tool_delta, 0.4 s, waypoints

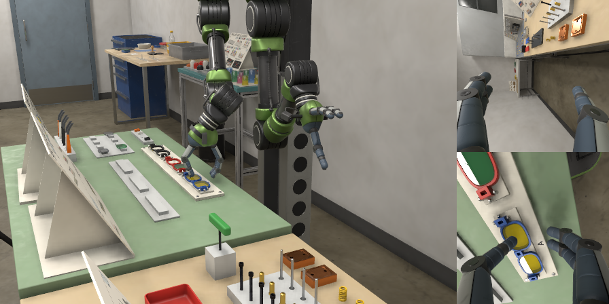R -87 512 1442, -4 100 -1, 99 4 16, 47, tips 0 -34 145, 12 30 146, -12 31 147. L 243 342 1188, 23 31 -92, -8 95 30, 126, tips 0 75 145, 12 -74 147, -12 -74 147. Base. Camera 1429, -1 30 95, 100 2 0

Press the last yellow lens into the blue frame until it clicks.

R501502501495501499485t500506502i500499500m500499500 L501500502500500500500i500500500m500500500 B500500500
